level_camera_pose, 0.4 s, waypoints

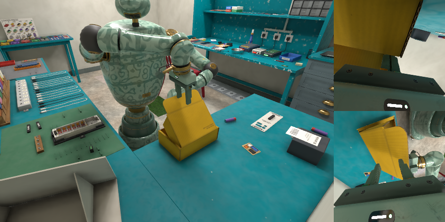R 66 348 657, 11 99 13, -56 -4 83, 50. L 167 480 740, 59 6 -80, 80 0 60, 2. Base. Camera 578, 0 53 85, 100 1 0
R517587414511599513444496583050 L542620435559506420580500560002 B500500500

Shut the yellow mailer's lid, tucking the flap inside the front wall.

R515596420520598491444519581050 L542620435560506420580501560000
